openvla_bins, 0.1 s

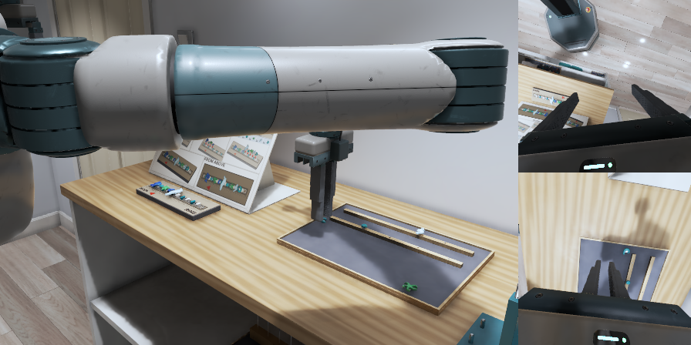R 128 81 922, 0 94 34, 70 -25 67, 19. L -554 -211 1043, 1 94 34, -94 -11 32, 128. Base. Camera 456, -1 -94 -34

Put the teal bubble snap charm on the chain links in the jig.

145 130 130 128 128 128 38 128 128 128 128 128 128 255 128 128 128
